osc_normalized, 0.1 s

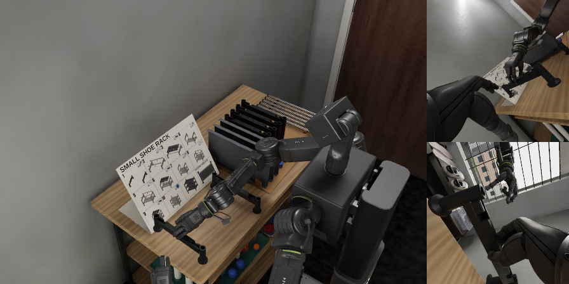R 436 329 119, 50 29 -82, -2 95 33, 17, tips 13 26 105, 18 54 105, 3 56 107, -8 34 55, -17 33 50. L 360 490 144, 44 -42 -79, -55 57 -61, 81, tips 12 10 103, 20 -89 104, 5 -89 105, -9 -34 55, -18 -33 50. Base. Camera -214 1019 1407, 44 -60 -67, -81 -59 0

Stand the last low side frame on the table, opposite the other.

[0.000, -0.008, 0.003, 0.000, 0.000, 0.000, 0.94, 0.000, 0.000, 0.000, 0.000, 0.000, 0.000, 0.000, 0.000, 0.000, 0.000, 0.000, 0.000, 0.000, 0.000, 0.000, 0.000, -0.008, 0.004, 0.000, 0.000, 0.000, -1.00, 0.000, 0.000, 0.000, 0.000, 0.000, 0.000, 0.000, 0.000, 0.000, 0.000, 0.000, 0.000, 0.000, 0.000, 0.000, 0.000, -0.005, 0.000]
